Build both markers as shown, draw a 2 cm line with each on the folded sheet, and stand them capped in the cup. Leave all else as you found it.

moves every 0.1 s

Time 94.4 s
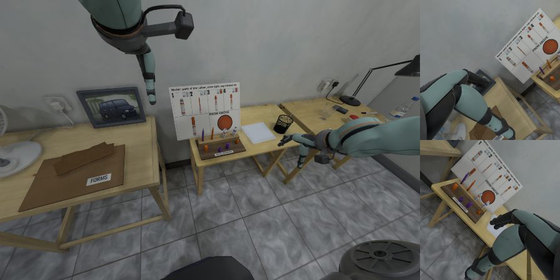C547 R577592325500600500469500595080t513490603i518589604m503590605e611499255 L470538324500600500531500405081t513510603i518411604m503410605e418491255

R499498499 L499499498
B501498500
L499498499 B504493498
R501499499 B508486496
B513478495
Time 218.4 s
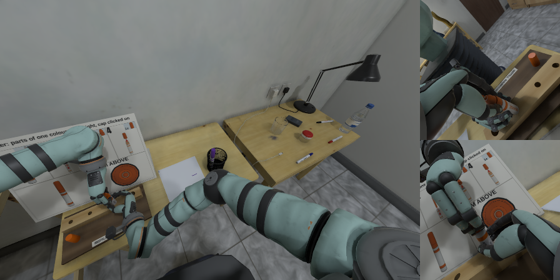C548 R421636295404524516516500599013t513526604i517552605m503553604e514589290 L421625295496600501467498594013t513474605i518448605m503450605e388563254

L501497499498541501500
L501497499498527501500t500494499i500504499m500502500
L501498499499511501500t501500500i500501500m500501500
L502498499500497501500t500501500i500499500m500499500
L502498499501487501500t500501500i500498500m500498500
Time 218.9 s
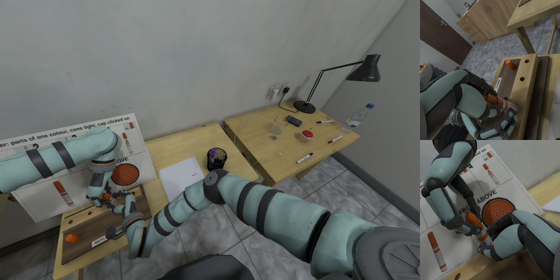C548 R421636295404524516516500599013t513526604i517552605m503553604e514589290 L421625295495600500507500600015t513475605i518447605m503449605e392562259

L501498499501474500500t500501500i500498500m500497500
L501498499502460500500t500502500i500497500m500497500
L501499499503452500500t500504499i500496500m500495500
L501499500503449500500t500504499
L501498500503449499500t500502499m500497500
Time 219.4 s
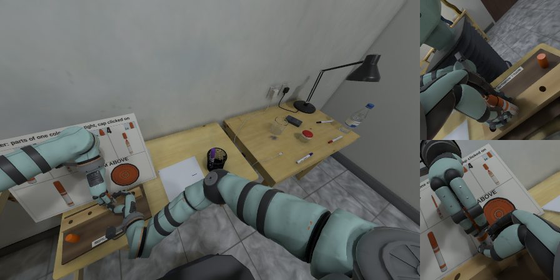C548 R421636295404524516516500599013t513526604i517552605m503553604e514589290 L421625295494600500436496577024t513479604i518442605m503444605e385563250

L501498500503449499500
L501498499503449500500m500499500e480497465
L500499499503448500500
L500499500503449499500
L500498500504449499500
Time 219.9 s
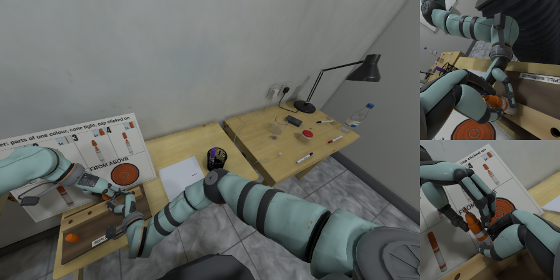C548 R421636295404524516516500599013t513526604i517552605m503553604e514588290 L421625295493600499400493498026t513480604i518442605m503442605e375561231

L501498499504449500500
L501499498503450500500
L502498499503452499500
L503498499504454499500e499509487
L503498499504454500500
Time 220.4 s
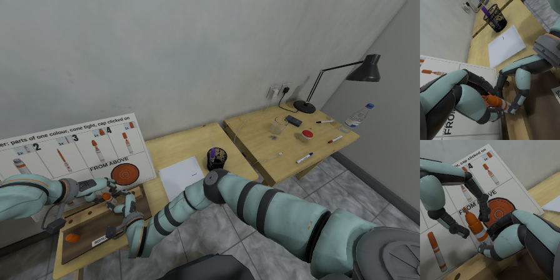C548 R421636295404524516516500599013t513526604i517552605m503553604e514589290 L421625295494600499450496413026t513480604i518442605m503442605e371558219

L501498500504451500500
L500498501504449500500
L501498500504448501500
L501498500503450502500t500497501i500504500m500504500
L501497500503458502500t500496501i500506500m500505500
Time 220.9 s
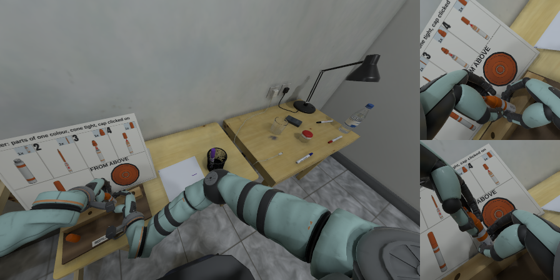C548 R421636295404524516516500599013t513526604i517552605m503553604e514589290 L421625295496600499542501409025t513479604i518442605m503443605e376574225

L502497500502470502500t500496500m500505500
L502498499501484501500t500495500i500506500m500505500
Lt500499500i500506500m500505500
Li500501500m500505500
Lt501496499i499503499m500501499
